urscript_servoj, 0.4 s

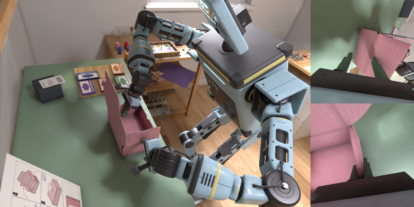R joints 139 24 -126 108 -112 54 -89, 559 -108 22, 42 3 -90, 5 -100 -1, 9. L joints 101 55 -73 96 -62 61 -148, 542 177 85, 3 -75 -66, 4 -66 75, 58. Torso joints 340. Base. Camera 750 637 760, -33 -68 -65, -93 35 10
servoj([2.4223, 0.4151, -2.1966, 1.8788, -1.9572, 0.9498, -1.5535]) # right
rq_move(234) # right
servoj([1.7603, 0.9521, -1.2741, 1.6784, -1.0846, 1.0602, -2.5806]) # left
rq_move(121) # left
set_torso([0.340])
set_base([0.000, 0.000, 0.0000])

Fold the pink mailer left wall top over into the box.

servoj([2.4208, 0.4089, -2.2001, 1.8782, -1.9665, 0.9538, -1.5500]) # right
rq_move(255) # right
servoj([1.8455, 0.8394, -1.3658, 1.7201, -1.2251, 0.9972, -2.3750]) # left
rq_move(120) # left
